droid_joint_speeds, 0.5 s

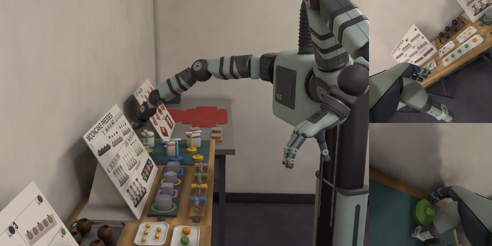R joints 89 44 31 44 25 0 -18, 581 -591 6, 4 -4 -100, 66 -75 5, 65, tips 13 1 104, 20 78 105, 5 78 105, -8 34 55. L joints 157 11 -82 126 -62 -16 -48, 308 470 273, 0 0 -100, -100 0 0, 81, tips 13 10 103, 18 -89 104, 3 -89 105, -11 -90 102. Torso joints 807. Base. Camera 805 1329 625, -23 -94 -26, -97 25 -2

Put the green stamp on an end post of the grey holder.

[-0.03, -0.02, 0.00, -0.04, -0.01, -0.02, 0.01, 0.34, -0.001, 0.012, -0.001, 0.000, -0.011, 0.001, 0.000, -0.011, -0.001, 0.000, 0.000, 0.000, 0.00, -0.01, 0.01, 0.00, 0.00, 0.00, 0.01, 0.00, 0.000, 0.000, 0.000, 0.000, 0.000, 0.000, 0.000, 0.000, 0.000, 0.000, 0.000, 0.000, 0.000, 0.000, 0.000, 0.000]
